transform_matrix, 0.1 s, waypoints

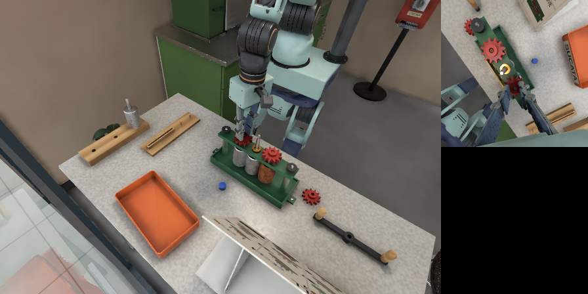R 399 46 178, 1 0 -100, 95 -31 1, 23. Base. Camera 857 280 671, -55 -38 -75, -60 80 2
matrix: 0.305 0.952 0.005 0.399 0.952 -0.305 0.000 0.046 0.002 0.005 -1.000 0.178; gripper: 0.023
base: 0.000 0.000 0.000

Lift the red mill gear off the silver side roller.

matrix: 0.305 0.952 0.005 0.398 0.952 -0.305 0.000 0.045 0.002 0.005 -1.000 0.198; gripper: 0.000
base: -0.001 0.000 0.000
